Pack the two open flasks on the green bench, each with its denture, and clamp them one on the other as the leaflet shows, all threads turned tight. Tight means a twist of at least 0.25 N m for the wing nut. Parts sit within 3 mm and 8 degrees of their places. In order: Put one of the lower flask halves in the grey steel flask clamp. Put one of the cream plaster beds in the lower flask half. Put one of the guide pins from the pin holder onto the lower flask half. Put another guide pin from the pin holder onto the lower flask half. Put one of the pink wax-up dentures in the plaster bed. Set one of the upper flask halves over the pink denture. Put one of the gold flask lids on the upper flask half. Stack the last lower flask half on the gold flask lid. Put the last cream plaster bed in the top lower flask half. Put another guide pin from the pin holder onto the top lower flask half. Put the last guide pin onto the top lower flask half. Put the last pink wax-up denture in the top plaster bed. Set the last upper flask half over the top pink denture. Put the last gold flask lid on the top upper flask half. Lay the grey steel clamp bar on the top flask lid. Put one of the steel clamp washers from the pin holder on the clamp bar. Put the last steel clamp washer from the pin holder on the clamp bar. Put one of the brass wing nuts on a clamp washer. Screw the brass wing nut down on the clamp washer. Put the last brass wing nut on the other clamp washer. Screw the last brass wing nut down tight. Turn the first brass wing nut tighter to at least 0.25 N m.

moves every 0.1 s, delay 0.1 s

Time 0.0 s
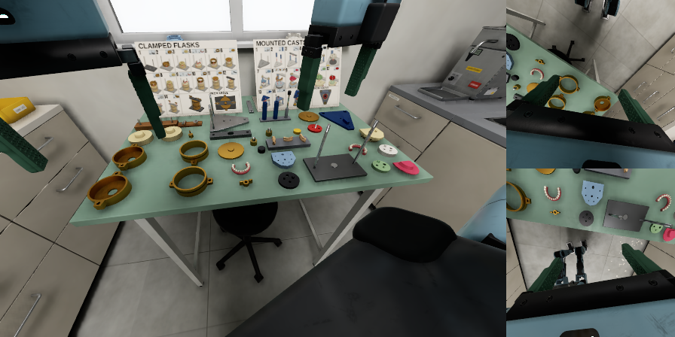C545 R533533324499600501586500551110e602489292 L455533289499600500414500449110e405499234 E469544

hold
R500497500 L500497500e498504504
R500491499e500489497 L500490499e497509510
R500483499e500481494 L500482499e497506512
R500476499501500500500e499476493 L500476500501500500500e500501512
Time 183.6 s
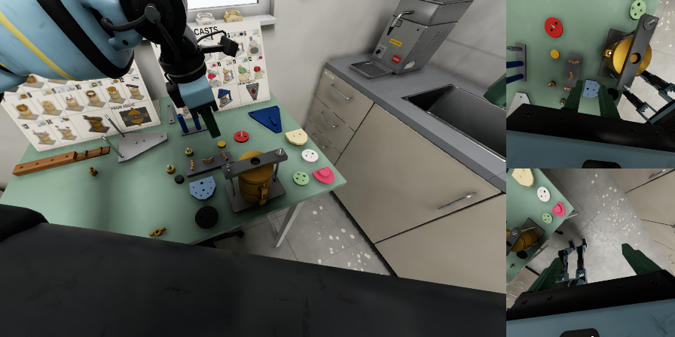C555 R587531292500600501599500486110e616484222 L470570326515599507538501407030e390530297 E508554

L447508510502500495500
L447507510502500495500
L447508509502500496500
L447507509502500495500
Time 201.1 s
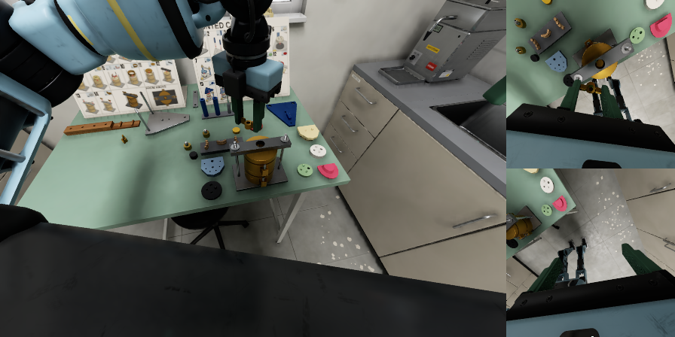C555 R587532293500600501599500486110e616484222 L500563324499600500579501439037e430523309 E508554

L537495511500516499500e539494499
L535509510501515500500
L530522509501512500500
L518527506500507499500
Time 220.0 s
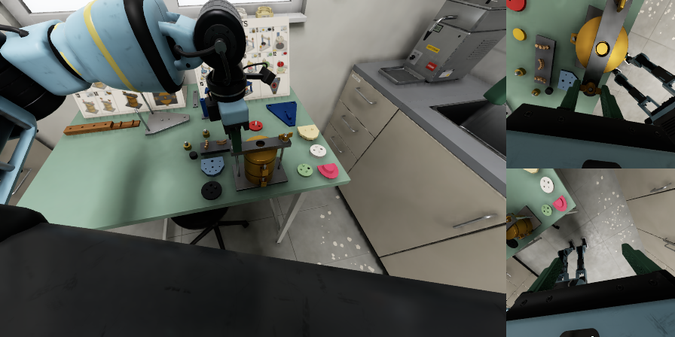C555 R587531293500600501599500486110e616484222 L487579323500600500517500401037e412532308 E508554

L500501500501552499500e499503500
L500501500500551499500
L500501500500532500500
hold
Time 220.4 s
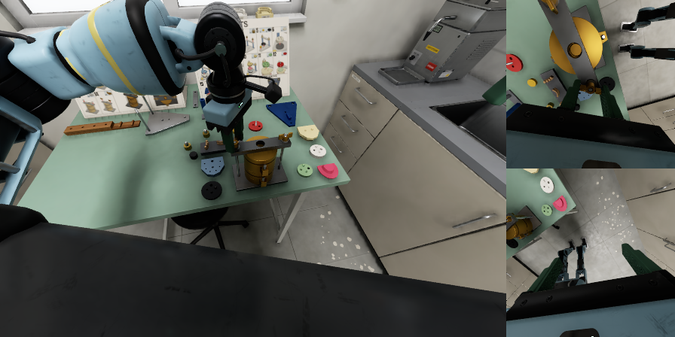C555 R587532293500600501599500486110e616484222 L487579323500600500453500412037e412534308 E508554

hold
hold
L500501500500500500510
L500501500500500500508
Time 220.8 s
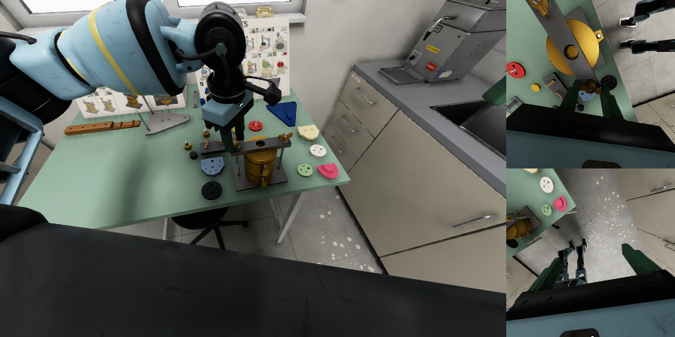C555 R587532293500600501599500486110e616484222 L487579323500600500451500413045e412534308 E508554

hold
hold
L504497498
L511492495
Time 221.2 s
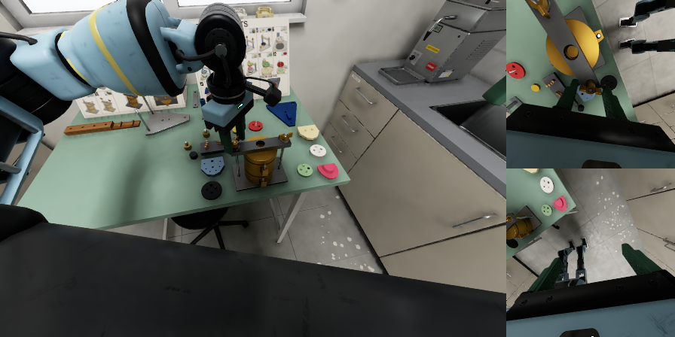C555 R587531293500600501599500486110e616484222 L487579323500600500452500412045e412534308 E508554

L515491497
L514496505
L502499510500497500500
L485500510500493500500
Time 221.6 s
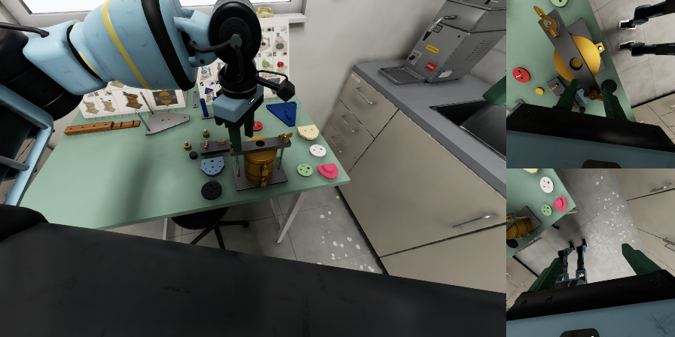C555 R587532293500600501599500486110e616484222 L492577324500600500453500412045e417532309 E508554

L476500511501489500500
L477501516501488500500
L486501519500488500500
L499501519499489500500
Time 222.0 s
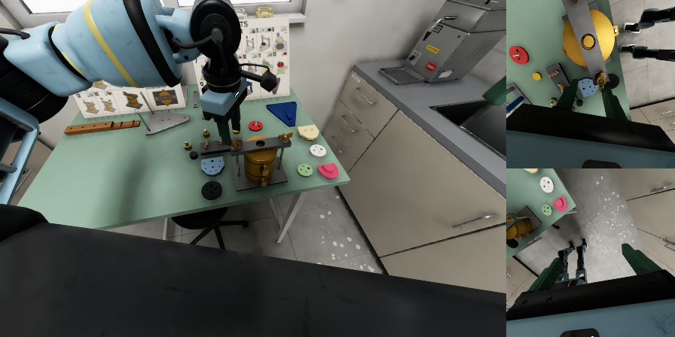C555 R587531293500600501599500486110e617484222 L484577330501600500469500405046e411533308 E508554

L510500515500489500500
L519500509500488500500
L522500500500488500500
L521500490501488500500
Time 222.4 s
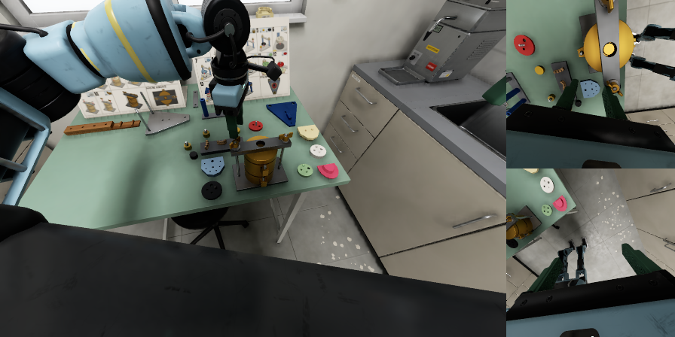C555 R587531293500600501599500486110e617484222 L490577333500600499486499401045e418533309 E508554

L512500484501488500500
L500500481500489500500e494495498
L488500483499489499500
L478500487499488500500
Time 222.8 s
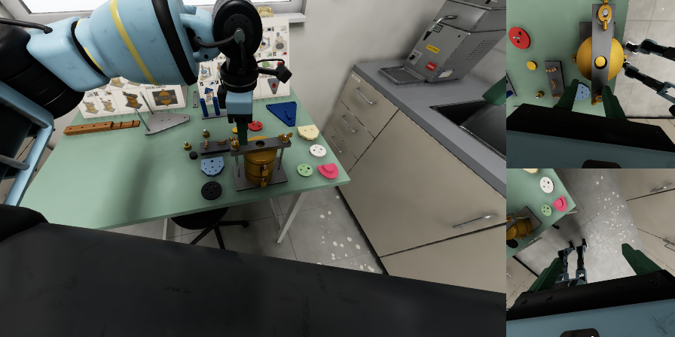C555 R587532293500600501599500486110e616484222 L492577327500600501501501400044e418531309 E508554

L473500495499488500500
L472500503500489500500
L479501511500489501500
L491501517499488501500
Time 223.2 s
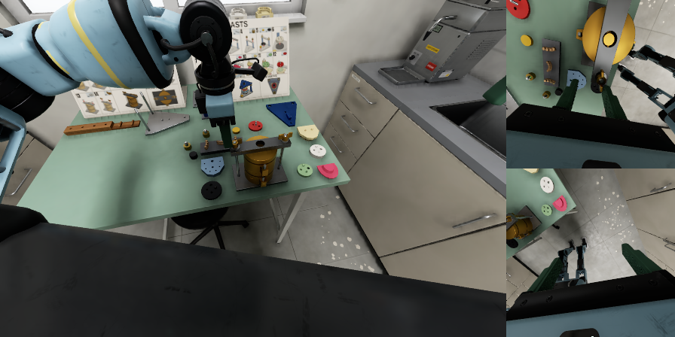C555 R587531293500600501599500486110e617484222 L481577327501600500521500402046e407532306 E508554

L503501519499488500500
L514500517500489500500
L520500509501489500500
L522500500501488500500
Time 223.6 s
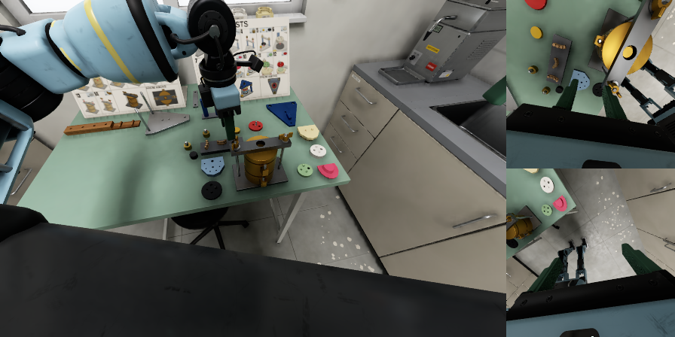C555 R587531293500600501599500486110e617484222 L485577333501600500538500407045e413532308 E508554

L517500491500488500500
L508500483500489500500
L497500479500489500500
L486500478500488500500e481496494
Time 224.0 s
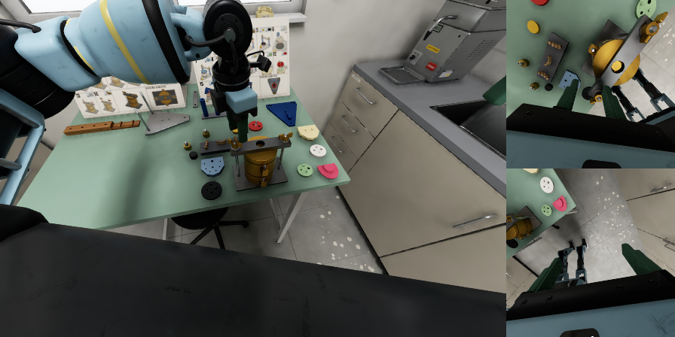C555 R587531293500600501599500486110e616484222 L488577328500600500554500416044e414531308 E508554

L479500483500488500500e476496492
L474500490499489500500e475498491
L477500501499489500500
L485500512499489500500
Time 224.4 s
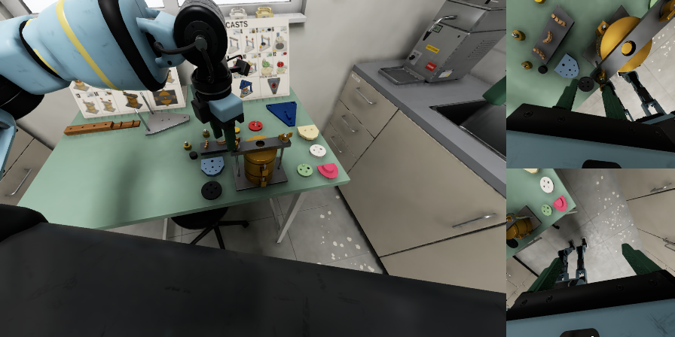C555 R587531293500600501599500486110e616484222 L479577324501600500568500426046e404530305 E508554

L495501519500488501500
L505501521500488501500
L514501517500488500500
L519501510500488500500
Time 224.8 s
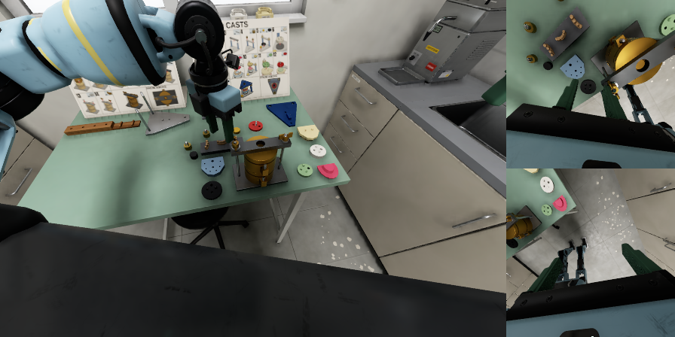C555 R587532293500600501599500486110e617484222 L480578331501600500580499440045e408530306 E508554

L518500499500489500500
L514500487500489500500
L507499479500488500500
L498500473500488500500
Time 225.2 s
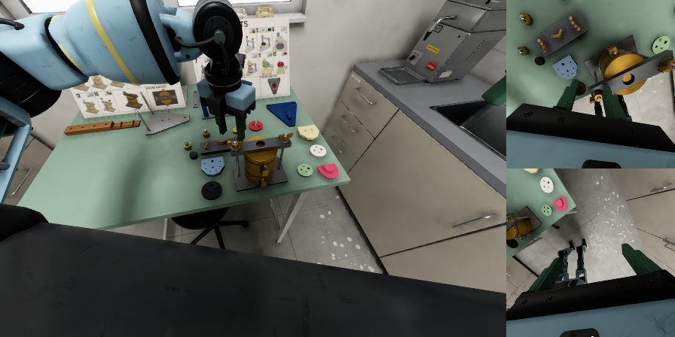C555 R587532293500600501599500486110e616484222 L485578327500600500589500455044e412529307 E508554

L489500475500489500500
L481500481500489500500
L480500492500489499500
L482500505499489500500
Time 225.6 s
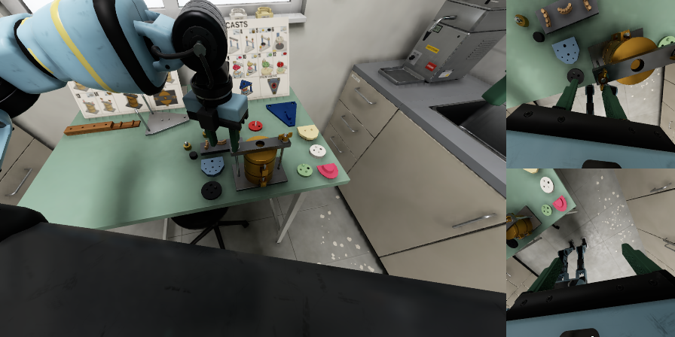C555 R587532293500600501599500486110e616484222 L479578319501600501596499471046e404529304 E508554

L487500515499488501500
L495500522500488500500e501498500
L504501522500488500500e509496503
L513500517500488500500
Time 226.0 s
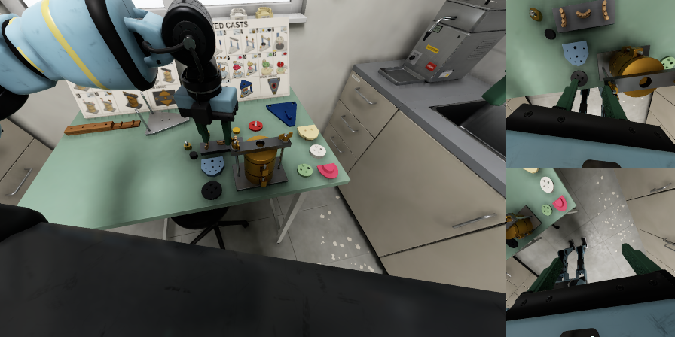C555 R587531293500600501599500486110e617484222 L477578327501600500599499489045e404528304 E508554

L518500506500489500500
L519500494501489500500
L519500489501491500500
L519500492
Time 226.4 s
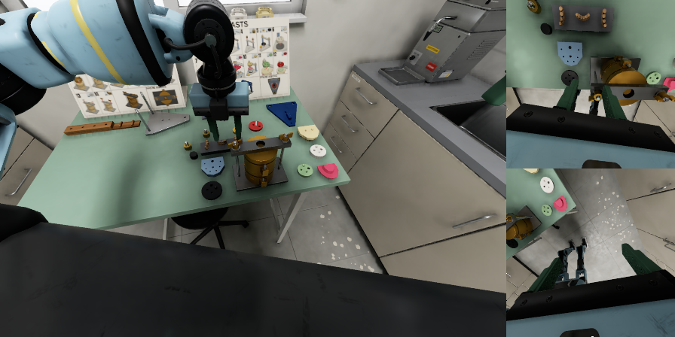C555 R587532293500600501599500486110e616484222 L484578326500600500600500505044e410527306 E508554

L514500493
L504500492
L498500492
hold
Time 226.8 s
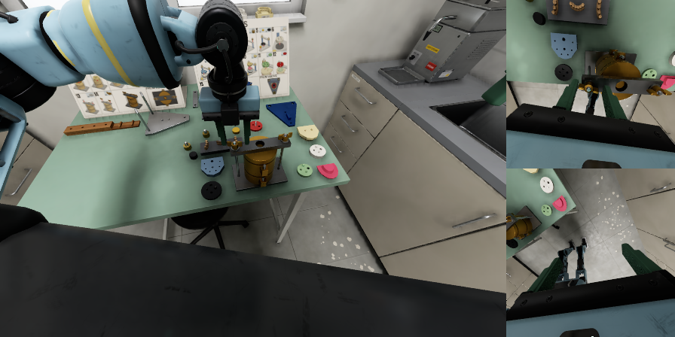C555 R587532293500600501599500486110e616484222 L487578323500600500600500505045e412527307 E508554

L500500499
hold
hold
hold
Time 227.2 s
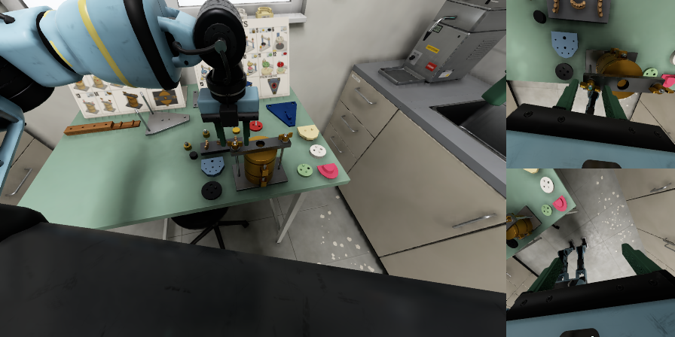C555 R587532293500600501599500486110e616484222 L487578323500600500600500505045e412527307 E508554

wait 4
L500501500500480500500
L500503500500460500500
L500503500499454500500
L500503500499454500500e502494499
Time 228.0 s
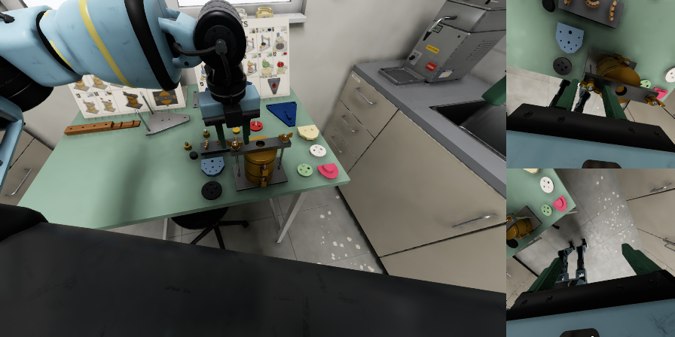C555 R587532293500600501599500486110e616484222 L487579323500600500591499542045e412526307 E508554

L500503501500453501500
L500502501500456501474
L500502500500473500500
L500500500500491500500
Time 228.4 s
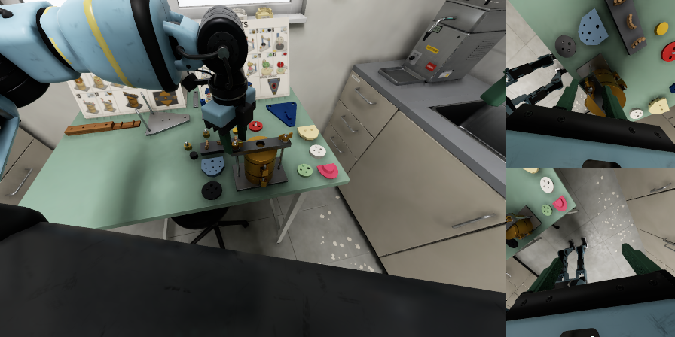C555 R587532293500600501599500486110e616484222 L487580323500600500547500588031e412524306 E508554

hold
L500500500500504500500
L500500500500522500500
L500500500500542500500
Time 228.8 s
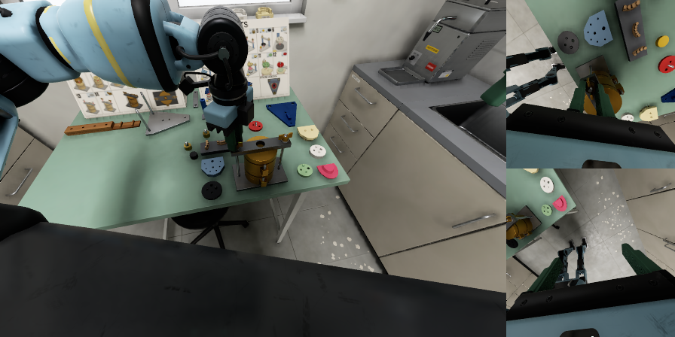C555 R587532293500600501599500486110e616484222 L487580323500600500550500587019e412525306 E508554

L500500500500550500500e499505501
L500500501500552500500
L500500501500552499500
L500500501500552499500
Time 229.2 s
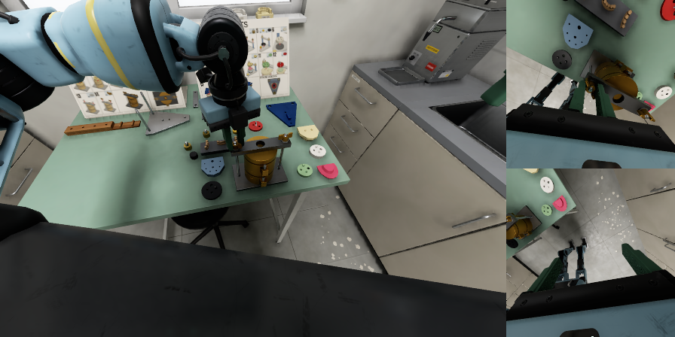C555 R587532293500600501599500486110e616484222 L487580323499600500592501539019e412527307 E508554

L500500501501552500500e500504501
L500500501501552500500
L500501501500553500497
L500501500500550500500
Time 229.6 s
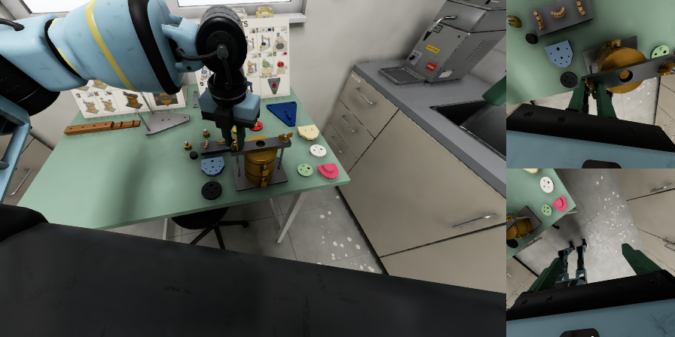C555 R587531293500600501599500486110e616484222 L487580323500600500589500454022e412530307 E508554

L500501500500532500500
L500501500500513500504
L500501500500505500504
hold
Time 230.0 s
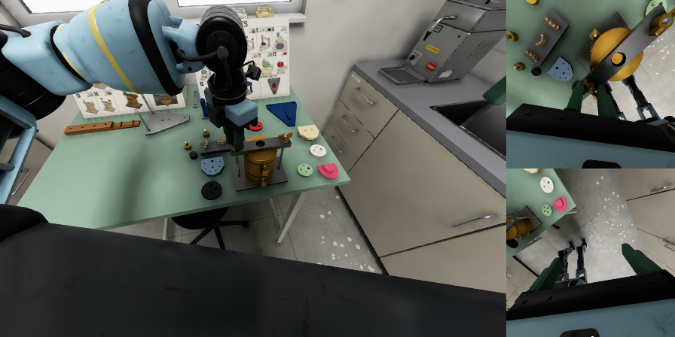C555 R587531293500600501599500486110e616484222 L487580323499600500568501426024e412531308 E508554

hold
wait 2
L500501500500503500522
hold
hold
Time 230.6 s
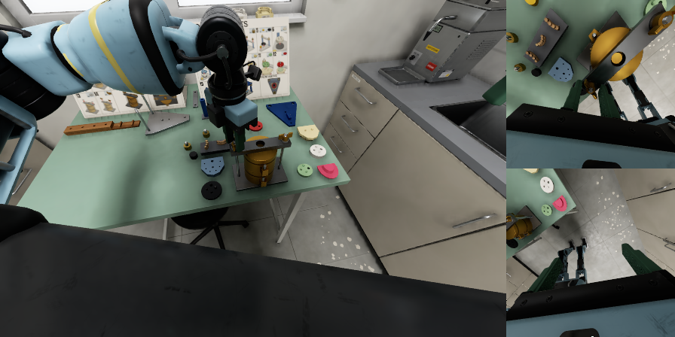C555 R587531293500600501599500486110e616484222 L487580323499600500566501425045e412531308 E508554

hold
L501491500
L502476500
L510467502500506500506e511481499
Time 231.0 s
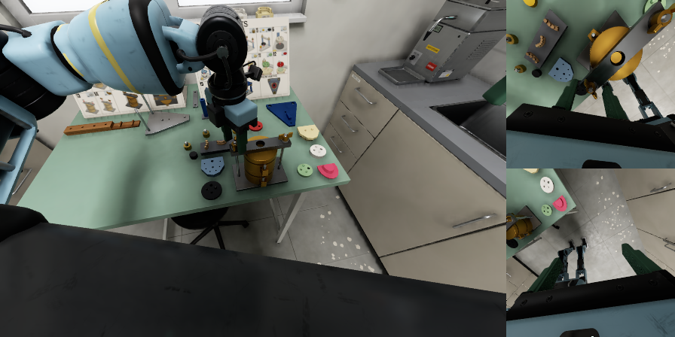C555 R587531293500600501599500486110e616484222 L487577323499600500565501424046e413529307 E508554

L523468506500517500500
L535479508500527499500
L541497509500533499500
L543511509500536500500
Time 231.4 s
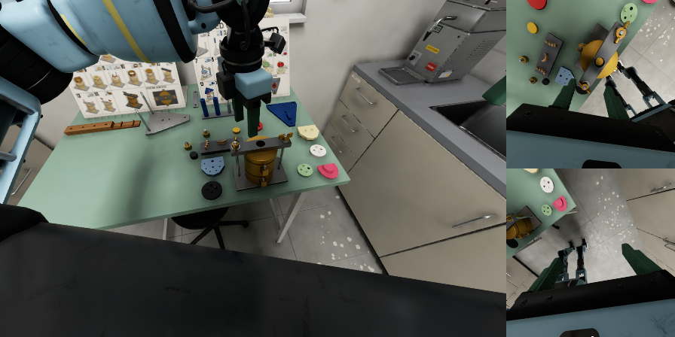C555 R587532293500600501599500486110e616484222 L498566326500600500540500408052e427525309 E508554

L544517510500537500500
L539517508500532499500
L530513506500522499500
L518509504501512499500
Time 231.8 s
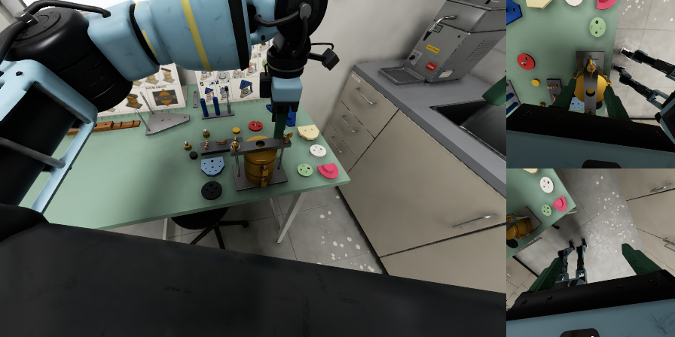C555 R587532293500600501599500486110e616484222 L516573329500600499491499400052e444530310 E508554

L507506502
L501504501
L500502500500500500500
L500501500
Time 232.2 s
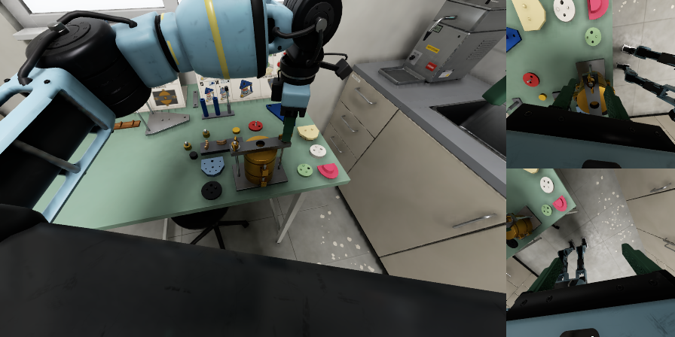C555 R587531293500600501599500486110e616484222 L519575330500600500485500401052e446531310 E508554

hold
hold
hold
L500505500
L500509500
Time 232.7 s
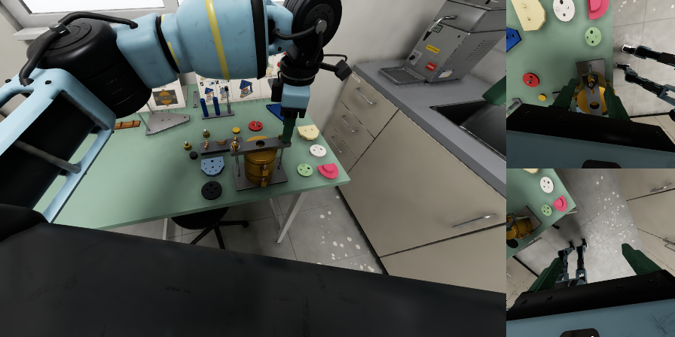C555 R587531293500600501599500486110e616484222 L519575330500600500484500401052e446531310 E508554

L500511500501500500500
L500510500
hold
L500502500
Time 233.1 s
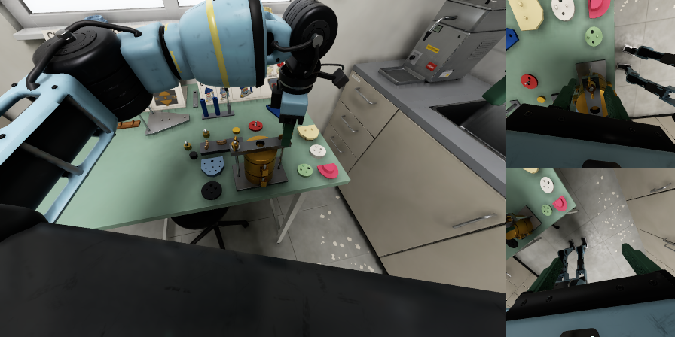C555 R587532293500600501599500486110e616484222 L519580330500600501484501401052e445533310 E508554

L500500500500500501467
hold
L500500500500500500500
hold
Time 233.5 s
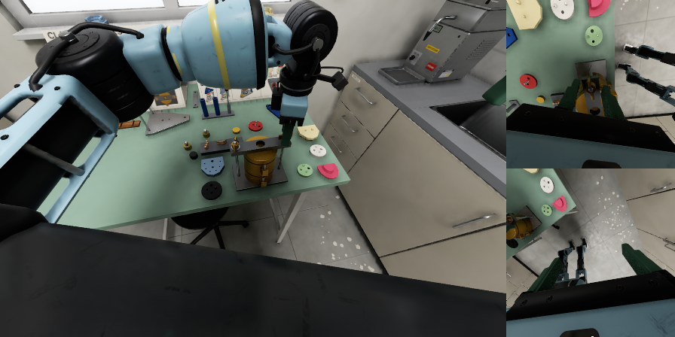C555 R587532293500600501599500486110e616484222 L519580330499600501484500401027e446533310 E508554

hold
hold
L500500500500503500500
L500500500500521500500
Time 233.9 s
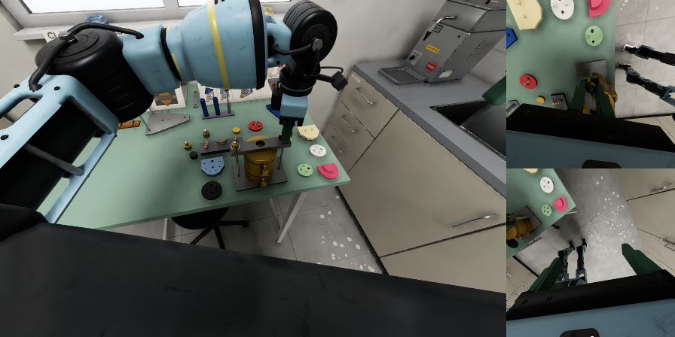C555 R587532293500600501599500486110e616484222 L519580330500600501483500402019e446533310 E508554

L500500500500541500500
L500500500500551500500
L500500501500552500500
L500500501500552500500
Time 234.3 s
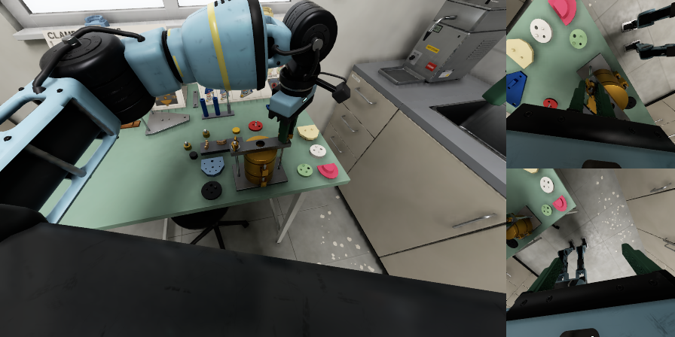C555 R587532293500600501599500486110e616484222 L519580330499600500424500435019e446534311 E508554

L500500501500552500500
L500500501500553500500
L500500501500553499500
L500500501501552499500
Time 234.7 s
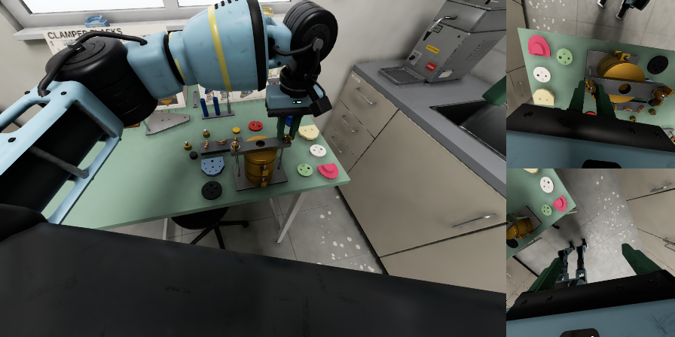C555 R587531293500600501599500486110e616484222 L519580330500600500400500509020e446536311 E508554

L500500501501548500500
L500500501500531500500
hold
hold
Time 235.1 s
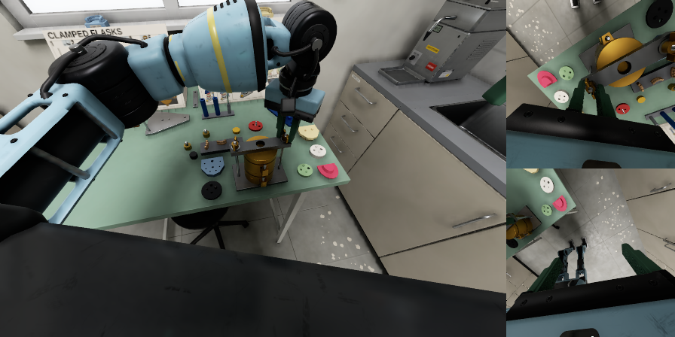C555 R587532293500600501599500486110e616484222 L519580330500600500415500553021e446536311 E508554

L500500501500500500497
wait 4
L500500501501500500524
hold
hold
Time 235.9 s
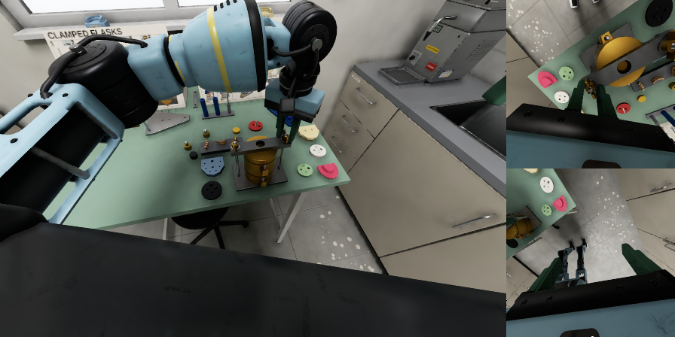C555 R587532293500600501599500486110e616484222 L519580330500600501415499553030e446536311 E508554

hold
hold
hold
L500500500500488500500
L500500500499466500500e501496500
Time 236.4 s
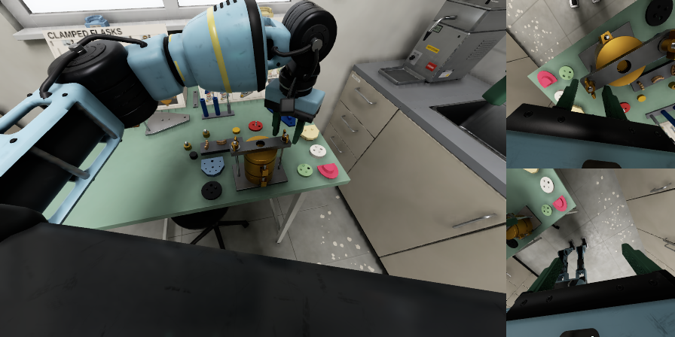C555 R587532293500600501599500486110e616484222 L519580330500600501412499547045e446536311 E508554

L500500500499450500500
L500500500500446500500
L500500499500446500500
L500500500500445500500
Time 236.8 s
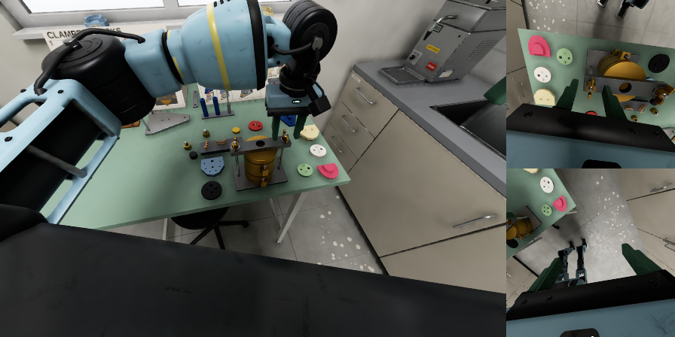C555 R587531293500600501599500486110e616484222 L519579330500600500404500471045e446534310 E508554

L500500500500445500500
L500500500500446500500
L500500500500446500500
L500500500500445500500e500494499
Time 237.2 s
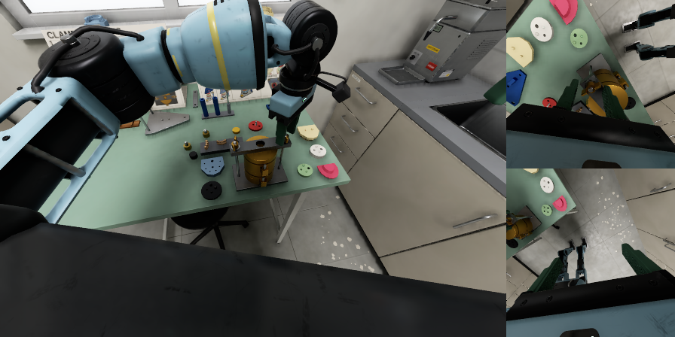C555 R587531293500600501599500486110e616484222 L519579330500600501457500410045e446534310 E508554

L500500500500445500500
L500500500500445500500
L500501500500445500500
L500500500500446500500
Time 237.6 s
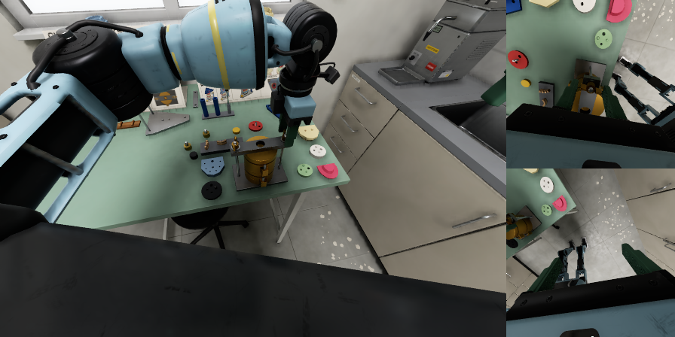C555 R587532293500600501599500486110e616484222 L519580330500600501538501407045e446532310 E508554

L500500500500446500500
L500500500500445500500
L500500500500457500500
L500500500500480500500
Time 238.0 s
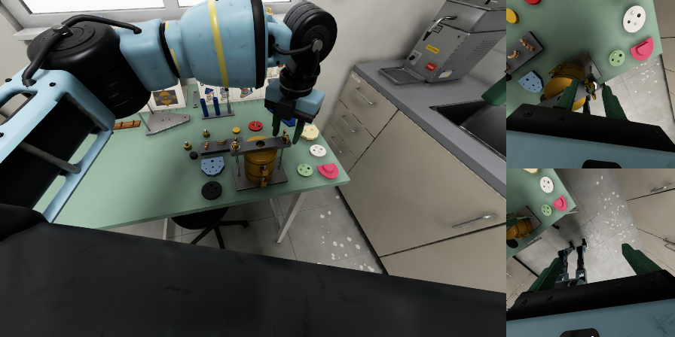C555 R587532293500600501599500486110e616484222 L519580330500600501589501454045e446531310 E508554

hold
hold
L500500500500500500474
hold
hold
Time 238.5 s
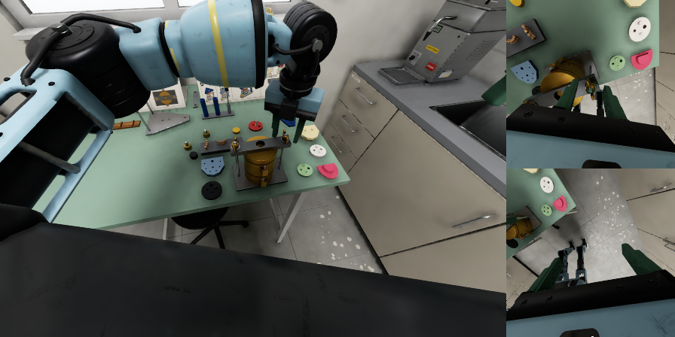C555 R587532293500600501599500486110e616484222 L519580330500600501593501463045e446531310 E508554

hold
hold
hold
L500500500500511500500
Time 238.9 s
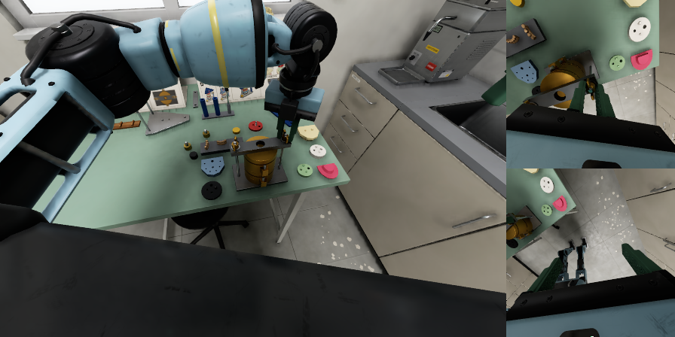C555 R587532293500600501599500486110e616484222 L519580330500600501593501463019e446531310 E508554

L500500500500529500500
L500500500500541500500
L500500500500545500500
L500500500500546500500
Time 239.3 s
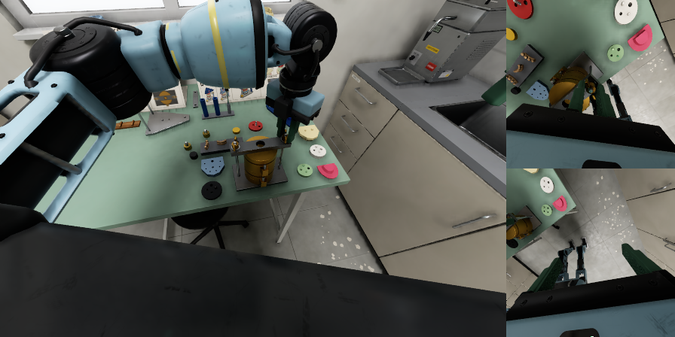C555 R587532293500600501599500486110e616484222 L519580330500600501567501426021e446532310 E508554

L500500500500546500497
L500500500500536500500
L500500500500518500500
hold
